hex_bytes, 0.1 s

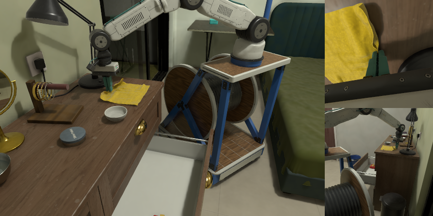R -248 458 938, 5 100 -1, -98 5 21, 2. Camera 912, 0 52 86, 100 0 0

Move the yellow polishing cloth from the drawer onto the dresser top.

801802805800800800DEC
